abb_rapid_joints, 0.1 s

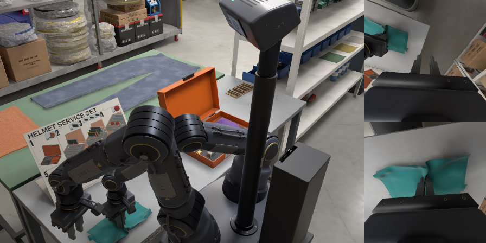R joints -76 81 -36 78 36 50 35, 343 218 14, 0 0 -100, 3 100 0, 3. L joints 21 -3 -12 122 -22 46 -6, 295 405 181, 9 3 -100, -25 97 0, 20. Torso joints 549. Base. Camera -364 670 976, 56 -62 -54, -74 -67 0
T_ROB_R: MoveAbsJ [-75.9,81.3,-36.3,78.1,36.2,49.6,35.0], vmax, fine, tool0;
T_ROB_R: g_MoveTo 2.9;
T_ROB_L: MoveAbsJ [20.8,-2.8,-12.3,122.2,-21.7,45.8,-6.2], vmax, fine, tool0;
T_ROB_L: g_MoveTo 20.3;
Set_torso [549.0];
Set_base [0.0,0.0,0.0];

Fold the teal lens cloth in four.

T_ROB_R: MoveAbsJ [-76.0,80.7,-36.4,78.5,36.0,49.8,34.9], vmax, fine, tool0;
T_ROB_R: g_MoveTo 0.0;
Set_base [0.0,0.1,0.0];
